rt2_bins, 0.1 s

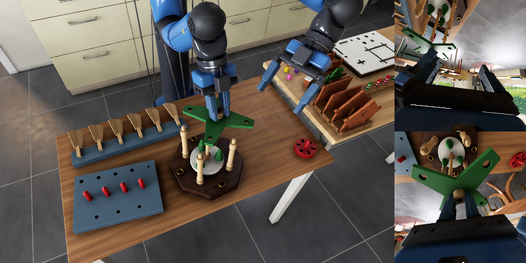R 485 -398 1014, 32 -11 -94, 34 94 0, 24. L 592 -310 1075, -6 -69 -72, 100 -9 0, 94. Base. Camera 742 -764 1512, -41 45 -79, 74 67 -1

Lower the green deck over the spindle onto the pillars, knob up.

0 129 124 127 128 128 126 252 128 128 128 128 128 128 0 128 128 128
